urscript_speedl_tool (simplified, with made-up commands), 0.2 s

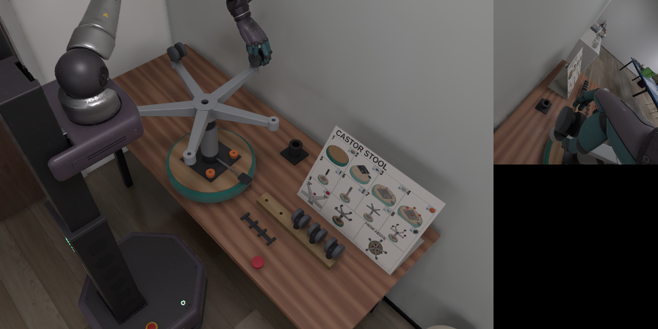R 45 897 1221, 3 100 2, 64 -1 -77, 65, tips 15 7 124, 24 87 125, 6 87 125, -10 40 66, -22 39 59. Base. Camera 1307, 1 77 64, 100 -1 0

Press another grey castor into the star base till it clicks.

speedl(in_tool([0.005, 0.003, -0.136, 0.00, 0.00, 0.00]), a=5)
rq_move(82)
set_thumb([0.000, 0.000, 0.000])
set_index([0.000, 0.000, 0.000])
set_middle([0.000, 0.000, 0.000])
set_ring([0.000, 0.000, 0.000])
set_little([0.000, 0.000, 0.000])
set_base([0.000, 0.000, 0.00])
